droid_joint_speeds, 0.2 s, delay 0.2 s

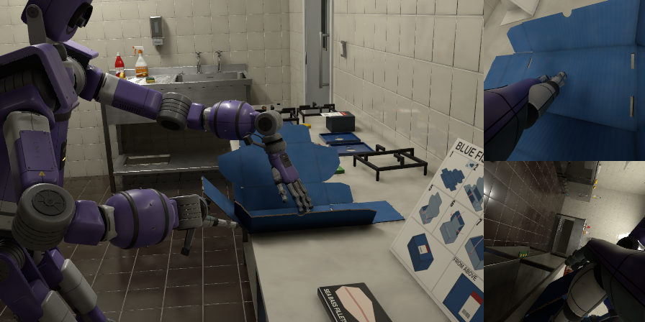R joints 34 54 -41 104 122 -42 -155, 431 -106 918, 72 54 -43, -60 80 1, 96, tips 15 -12 123, 21 106 124, 4 107 126, -12 107 122. L joints 80 9 -54 42 56 -73 -23, 603 88 889, -24 26 -94, -64 68 35, 30, tips 56 -104 74, 27 -143 96, 4 -153 102, -18 -145 97. Torso joints 493. Base. Camera 413 -1324 1420, 7 96 -28, 100 -8 -4

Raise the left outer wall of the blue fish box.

[0.24, -0.41, 0.16, -0.71, 0.38, -0.69, 0.00, 0.00, 0.000, 0.000, 0.000, 0.000, 0.000, 0.000, 0.000, 0.000, 0.000, 0.000, 0.000, 0.000, 0.00, 0.00, 0.00, 0.01, 0.00, 0.00, 0.00, 0.85, 0.000, 0.000, 0.000, 0.000, 0.000, 0.000, 0.000, 0.000, 0.000, 0.000, 0.000, 0.000, 0.000, 0.000, 0.000, 0.00]
